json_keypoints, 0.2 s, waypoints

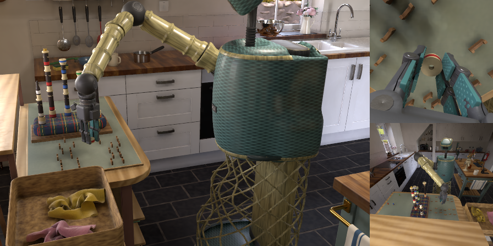R 746 23 75, 1 0 -100, -80 -59 -1, 29. Base. Camera 724 1599 741, -22 -91 -36, -97 23 1
{"arm": {"points": [745.3, 22.7, 195.3, 765.5, 37.7, 75.5, 726.4, 8.9, 75.2]}, "base": [0.0, 0.0, 0.000]}

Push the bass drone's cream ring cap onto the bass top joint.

{"arm": {"points": [755.1, 5.4, 249.1, 763.6, 11.9, 129.1, 747.3, -0.1, 129.0]}}
